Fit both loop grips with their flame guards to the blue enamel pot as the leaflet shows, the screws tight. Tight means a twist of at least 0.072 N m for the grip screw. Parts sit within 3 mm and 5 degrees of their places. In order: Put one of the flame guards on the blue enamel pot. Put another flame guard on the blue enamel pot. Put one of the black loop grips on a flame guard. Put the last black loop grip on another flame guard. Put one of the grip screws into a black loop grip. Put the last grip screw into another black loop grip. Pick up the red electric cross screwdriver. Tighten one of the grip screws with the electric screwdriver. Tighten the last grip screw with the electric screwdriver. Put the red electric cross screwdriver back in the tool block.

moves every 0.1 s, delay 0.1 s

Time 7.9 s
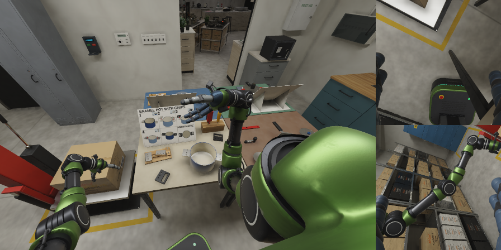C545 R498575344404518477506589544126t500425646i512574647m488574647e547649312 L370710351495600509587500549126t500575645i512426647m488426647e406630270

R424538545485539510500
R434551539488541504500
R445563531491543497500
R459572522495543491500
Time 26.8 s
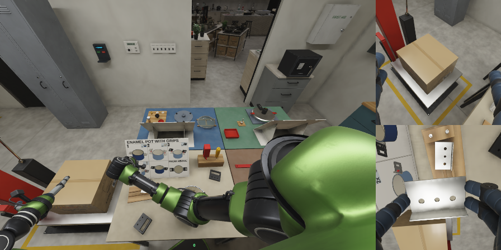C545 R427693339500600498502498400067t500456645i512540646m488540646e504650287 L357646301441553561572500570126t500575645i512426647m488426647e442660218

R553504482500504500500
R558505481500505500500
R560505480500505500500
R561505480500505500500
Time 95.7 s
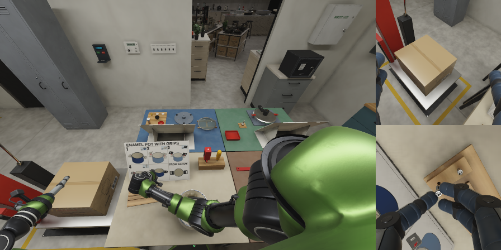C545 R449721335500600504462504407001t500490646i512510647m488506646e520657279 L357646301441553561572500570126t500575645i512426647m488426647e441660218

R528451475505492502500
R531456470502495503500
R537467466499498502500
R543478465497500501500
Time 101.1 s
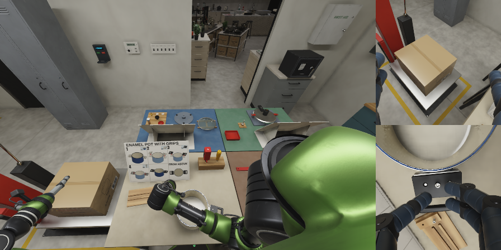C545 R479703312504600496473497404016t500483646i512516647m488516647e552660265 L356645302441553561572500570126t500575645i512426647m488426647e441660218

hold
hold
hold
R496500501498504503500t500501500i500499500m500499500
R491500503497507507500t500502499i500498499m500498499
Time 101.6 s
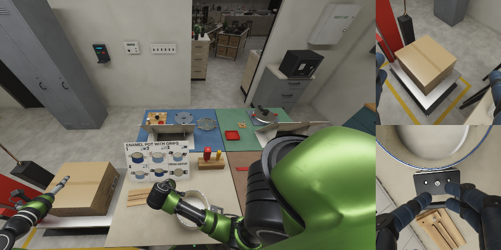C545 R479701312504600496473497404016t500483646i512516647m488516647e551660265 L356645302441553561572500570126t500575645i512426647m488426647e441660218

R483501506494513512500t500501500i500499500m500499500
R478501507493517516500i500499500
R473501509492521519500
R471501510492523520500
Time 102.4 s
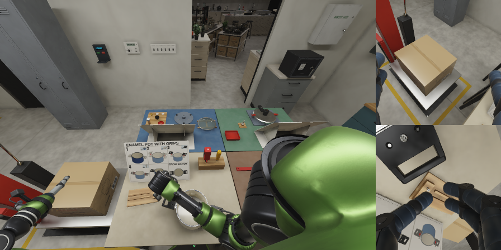C545 R463702317465593488442469425013t500484645i512515646m488515647e545661267 L356645302441553561572500570126t500575645i512426647m488426647e441660218

R476507507498531512500
R478508505499532511500
R481509504499533510500
R483509503499533508500
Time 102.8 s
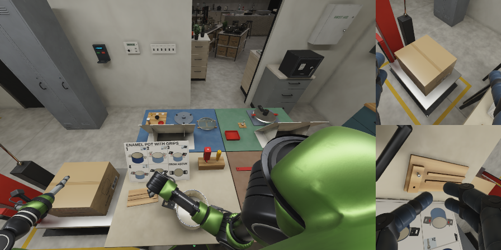C545 R454704320449586502425456451013t500484645i512515646m488515647e543661269 L356645302441553561572500570126t500575645i512426647m488426647e441660218

R486509502499533507500
R488508502499533507500
R490508502498533507500
R492508502497533507500
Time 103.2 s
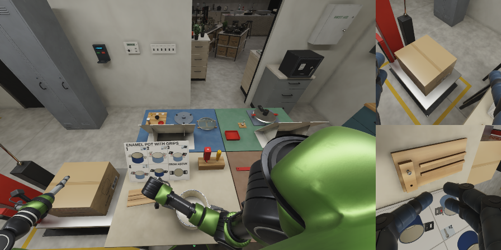C545 R448707322446581522416449484013t500484645i512515646m488515647e541661270 L356645302441553561572500570126t500575645i512426647m488426647e441660218

R494508502495533506500
R496508502494533506500
R498507502492532505500
R500508502491532505500
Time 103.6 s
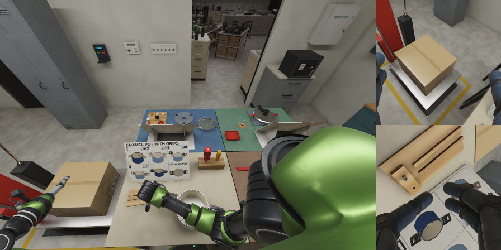C545 R445710323452579539421442519013t500484645i512515646m488515647e537660271 L356645302441553561572500570126t500575645i512426647m488426647e441660218

R501508502490532504500
R503508501489532503500
R504508501488531503500
R505508501487530502500
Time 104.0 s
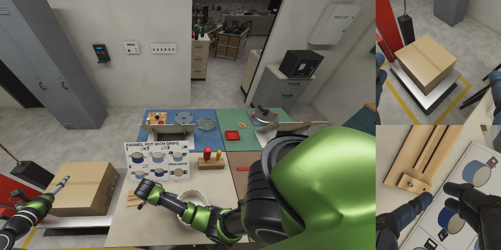C545 R445713324465581546438443554013t500484645i512515646m488515647e533660273 L356646302441553561572500570126t500575645i512426647m488426647e441660218

R506509502486530502500
R507509501485530501500
R508509501484530501500
R508509500484529501500
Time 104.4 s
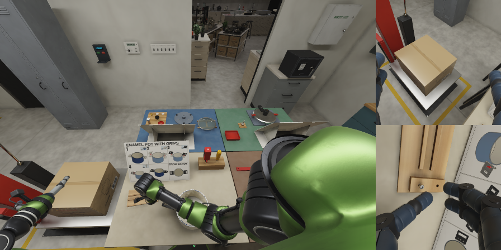C545 R447717325480588543465453581013t500484645i512515646m488515647e529659276 L356646302441553561572500570126t500575645i512426647m488426647e441660218

R508508501483529501500
R509508500482529500500
R510508500481528500500
R509507500481527500500
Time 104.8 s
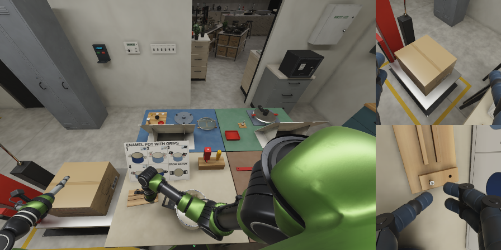C545 R450720325492595529497471596013t500484645i512515646m488515647e527658279 L356646302441553561572500570126t500575645i512426647m488426647e441660218

R509506500482526499500
R508505499484524499500
R507504499487519499500
R506503499490514500500
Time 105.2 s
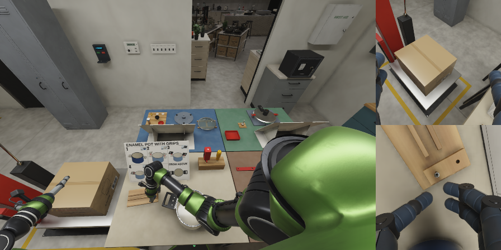C545 R453723324499600509528492596013t500484645i512515646m488515647e526658282 L356645301441553561572500570126t500575645i512426647m488426647e441660218

R504501499494508500500
hold
hold
hold
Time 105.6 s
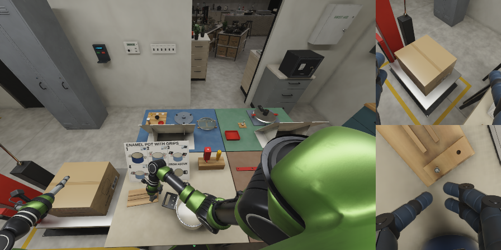C545 R454724324500600500540500592013t500484645i512515646m488515647e526658284 L356645301441553561572500570126t500575645i512426647m488426647e441660218

R495505502
R489510505
R487517506
R490520505
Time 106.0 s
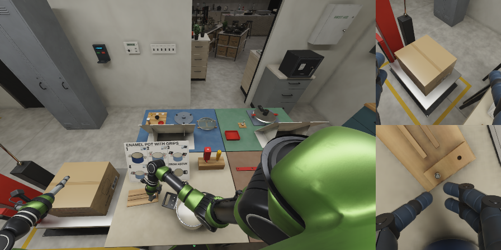C545 R452726325500600500540500592013t500484645i512515646m488515647e524657285 L356645302441553561572500570126t500575645i512426647m488426647e441660218

R495518502
R498513501
R501507499
hold
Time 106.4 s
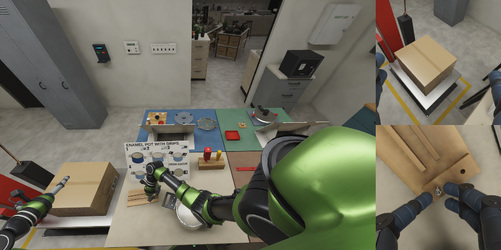C545 R450732326500600500540500592013t500484645i512515646m488515647e521656287 L357646301441553561572500570126t500575645i512426647m488426647e441660218

hold
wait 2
Rt500505500i500495500m500495500
hold
Rt500505500i500495500m500495500
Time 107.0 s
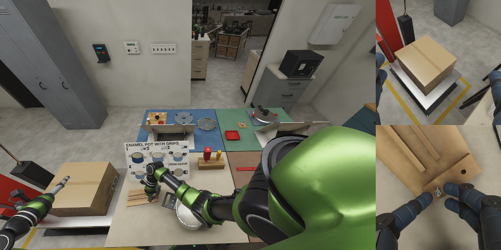C545 R450732326500600500540500592011t500485646i512514647m488514647e521656288 L356646301441553561572500570126t500575645i512426647m488426647e441660218

Rt500505500i500495500m500495500
Rt500503500i500498500m500495500
Rt500501499m500499499
Rt500502498i500497498m500499499
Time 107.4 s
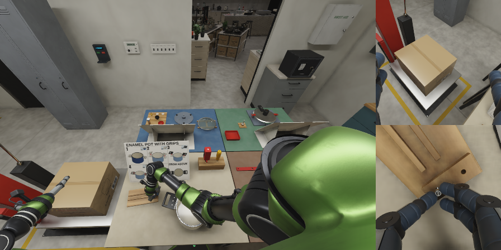C545 R450732326500600500540500592001t500490646i512510647m488508647e521656288 L356645301441553561572500570126t500575645i512426647m488426647e441660218

Rt500502499
Rt500503500i500496499m500499500
hold
hold
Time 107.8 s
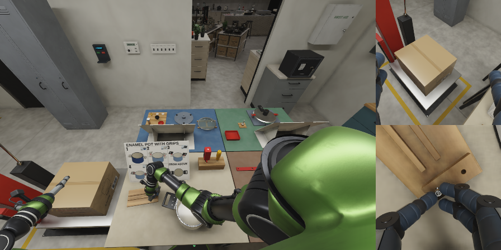C545 R450732326500600500540500592001t500490645i512510647m488507646e521656288 L356646301441553561572500570126t500575645i512426647m488426647e441660218

hold
hold
R501492500
R501484500
R501471500
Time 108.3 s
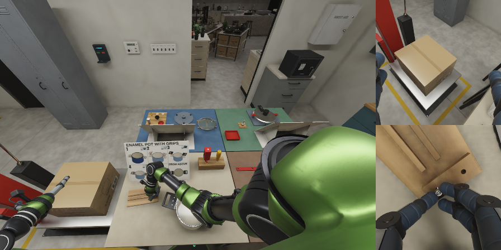C545 R450732326500600500540500592000t500491646i512510647m488506646e521656288 L356645301441553561572500570126t500575645i512426647m488426647e441660218

R501463499
R501458499
R501458499
R501465499
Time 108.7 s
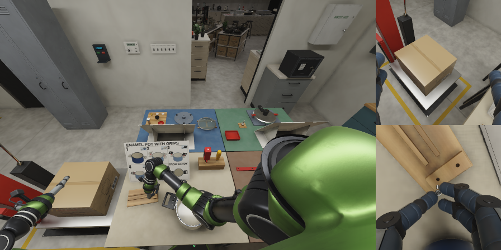C545 R450721326500600500540500592000t500491646i512510647m488506646e523656286 L356645301441553561572500570126t500575645i512426647m488426647e441660218

R501473500
R501484500
hold
hold
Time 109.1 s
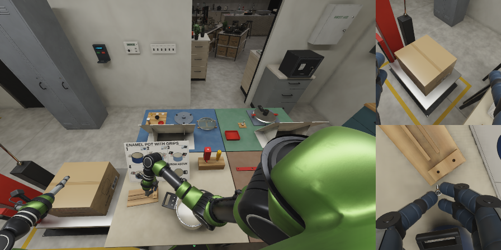C545 R450710326500600500540500592000t500491646i512510647m488506646e523657286 L356646301441553561572500570126t500575645i512426647m488426647e441660218

hold
hold
B493501504
B482504512
B468506520
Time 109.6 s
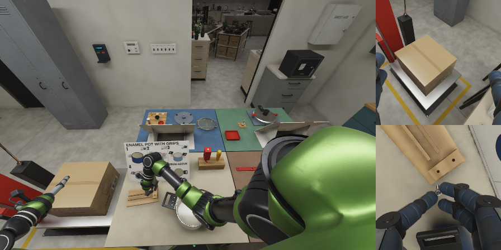C545 R450710325500600500540500592000t500491646i512510647m488506646e523656285 L357646301441553561572500570126t500575645i512426647m488426647e441660217

B456509527
B445510533
B439511538
B436511540
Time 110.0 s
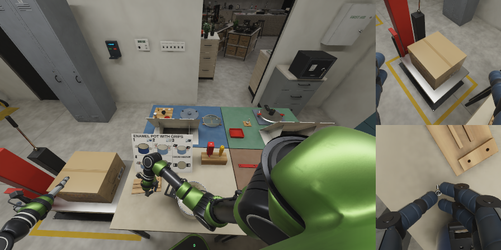C545 R450710324500600500540500592000t500491646i512510647m488506646e524657283 L357645300441553561572500570126t500575645i512426647m488426647e442660215

B436512540
B439511539
B445510535
B454508529
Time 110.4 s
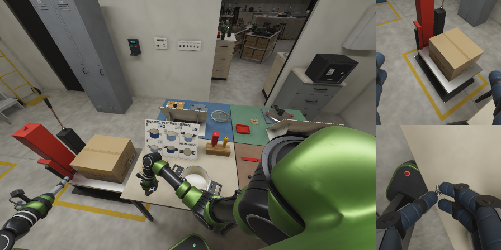C545 R450710326500600500540500592000t500491646i512510647m488506646e523657287 L356645302441553561572500570126t500575645i512426647m488426647e441660219

R501500501 B465507522
B477504515
B489501505
B493493495
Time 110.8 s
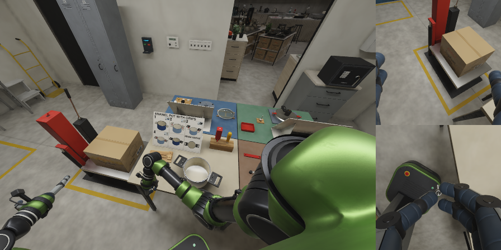C545 R449710327500600500540500592000t500491646i512510647m488506646e522657289 L356645303441553561572500569126t500575645i512426647m488426647e440660221

B488483484
B477472474
B468463465
B461456459
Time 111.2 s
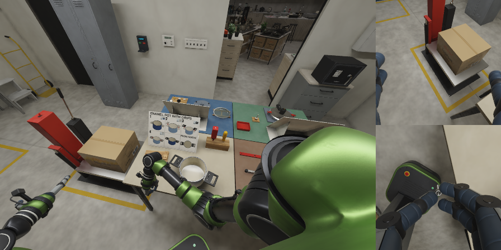C545 R452711325501600499540500592000t500491646i512510647m488506646e527656284 L358647301442554561572500569126t500575645i512426647m488426647e445660216

B458453455
B458453455
B461456457
B466461463
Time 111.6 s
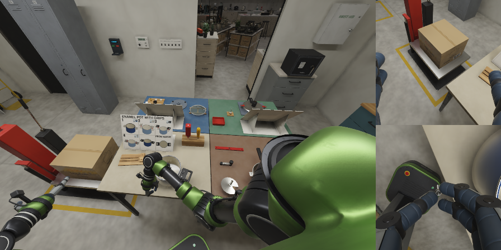C545 R449709326499600500540500592000t500491646i512510647m488506646e521657286 L356644301441552561572500570126t500575645i512426647m488426647e439660218

B473469470
B482479480
B492490490
hold
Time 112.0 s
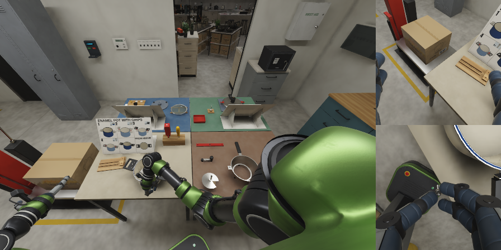C545 R448710326499600500540501592000t500491646i512510647m488506646e520656286 L355645302441553561572500570126t500575645i512426647m488426647e439660218

hold
hold
hold
hold
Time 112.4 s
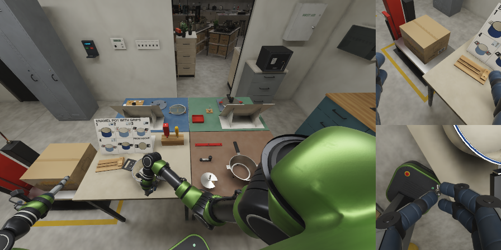C545 R450710326500600500540500592000t500491646i512510647m488506646e523656286 L357646302441553561572500570126t500575645i512426647m488426647e442660218

hold
hold
hold
hold
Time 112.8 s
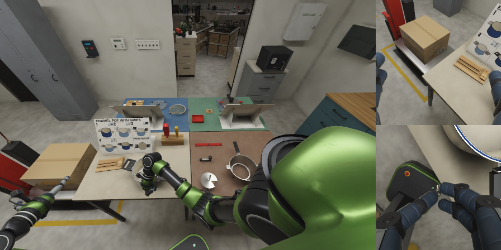C545 R449710326500600500540500592000t500491646i512510647m488506646e522657286 L356645301441553561572500570126t500575645i512426647m488426647e440660218

R502499501500502499500
R505497502501503499500
R508495503501505499500
R509495503501505499500
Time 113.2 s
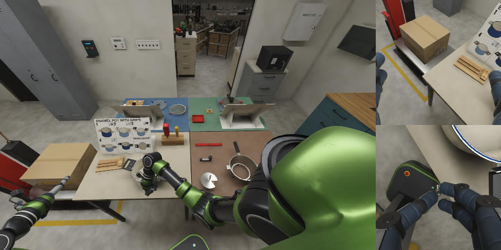C545 R450710326501600500541500591000t500491646i512510647m488506646e523657286 L357646302441553561572500570126t500575645i512426647m488426647e441660218

R510493505501507499500
R511491508502510498500
R513486515502516498500
R514482523502521499500
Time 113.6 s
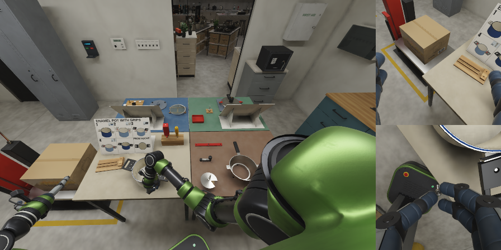C545 R453708328502600501548498587000t500491646i512510647m488506646e525657285 L356645301441553561572500570126t500575645i512426647m488426647e441660218

R513479535500525501500
R510479544498526502500
R509486549497526502500
R510496548498524501500
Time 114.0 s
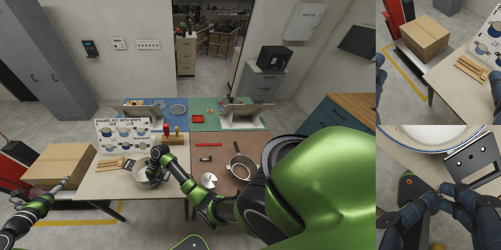C545 R457701339502600501570498571000t500491646i512510647m488506646e526657288 L356645302441553561572500570126t500575645i512426647m488426647e441660218

R509504539500519501500
R506506528502514501500
R504504514502508501500
R502501505
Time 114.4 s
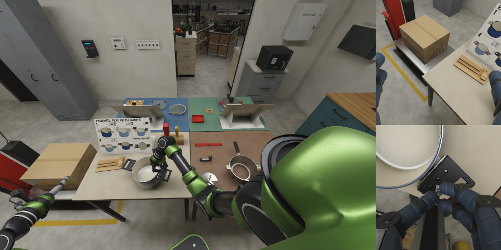C545 R460701353501600498586500552000t500491646i512510647m488506646e525655293 L356646301441553561572500570126t500575645i512426647m488426647e441660218

hold
hold
hold
R497506495500500498500
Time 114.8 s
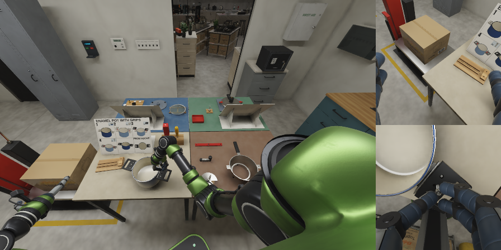C545 R460701355501600500587500549000t500491646i512510647m488506646e525655294 L356645301441553561572500570126t500575645i512426647m488426647e441660218

R495512491500500496500
R495515491500500495500
R497513494
hold
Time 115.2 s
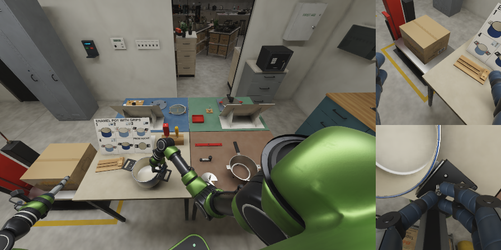C545 R459705353504600499587497549000t500491646i512510647m488506646e524655293 L356645301441553561572500570126t500575645i512426647m488426647e441660218

hold
hold
hold
hold
hold
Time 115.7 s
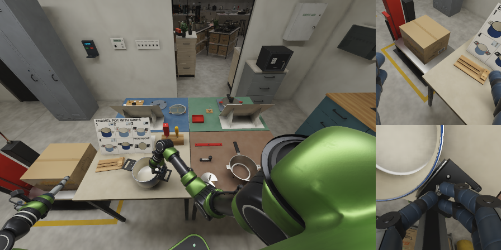C545 R458707352505600500587495549000t500491646i512510647m488506646e524655293 L356645301441553561572500570126t500575645i512426647m488426647e441660218

R501500499
hold
hold
R502499499
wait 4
R501501500
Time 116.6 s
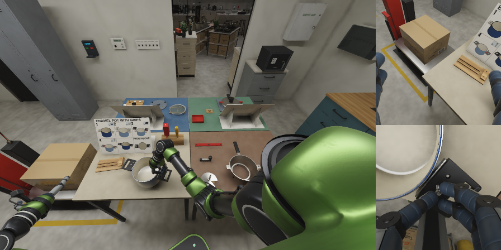C545 R459707352505600499587495549000t500491646i512510647m488506646e524655293 L356645301441553561572500570126t500575645i512426647m488426647e441660218

R501503500
R501504499
R501504499
hold
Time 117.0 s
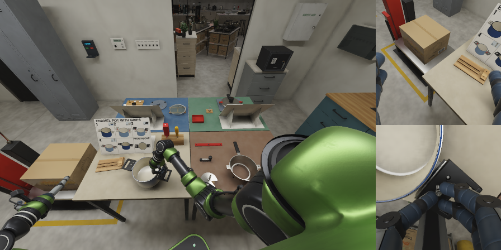C545 R459708352505600500587496549000t500491646i512510647m488506646e524655293 L356645301441553561572500570126t500575645i512426647m488426647e441660218

hold
Ri500495498m500499500
hold
hold
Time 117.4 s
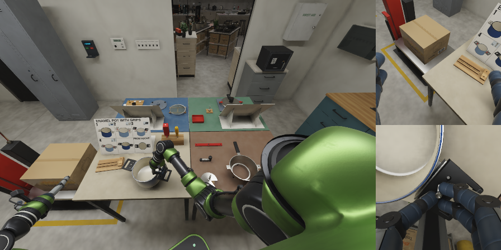C545 R459709352505600499587495549000t500492646i512508647m488506646e524655293 L356645301441553561572500570126t500575645i512426647m488426647e441660218

R501501499t500503499i500498500
R501504499
R501506499
R500506500i500497499m500499500
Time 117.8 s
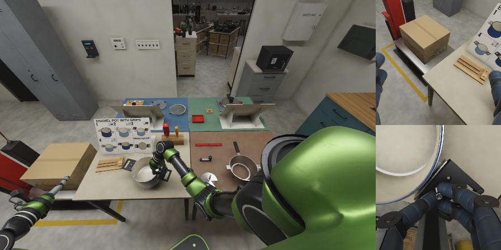C545 R459709352506600499587495549000t500493645i512508647m488505646e524655293 L356645301441553561572500570126t500575645i512426647m488426647e441660218

hold
hold
hold
Ri500498499
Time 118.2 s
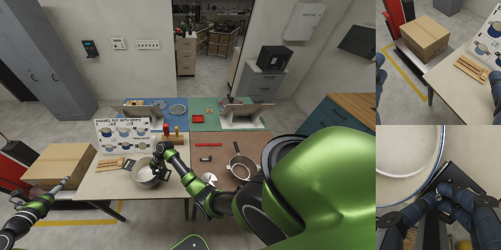C545 R459711352505600500587495549000t500493645i512507647m488505646e524655293 L356645301441553561572500570126t500575645i512426647m488426647e441660218

Rt500501500i500499500
Rt500499500i500501500m500501500
Rt500498500i500502500m500503500
Rt500496500i500504500m500504500
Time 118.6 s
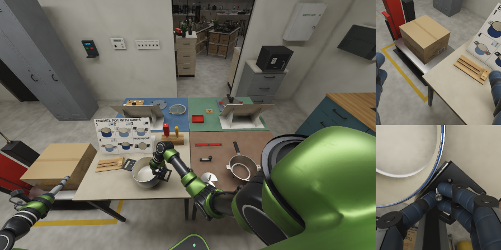C545 R459711352505600500587495549000t500493645i512508647m488505646e524655293 L356645301441553561572500570126t500575645i512426647m488426647e441660218

Rt500495500i500505500m500505500
Rt500491500i500507500m500508500
Rt500491500
Rt500492500m500505501
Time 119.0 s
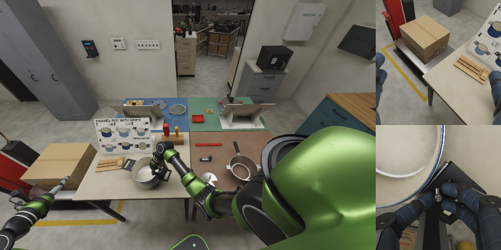C545 R459711352505600499587495549010t500486645i512514647m488512646e524655293 L356645301441553561572500570126t500575645i512426647m488426647e441660218

hold
R501499499
R501494499t500497501m500501500
R501488499
R500481499t500500501
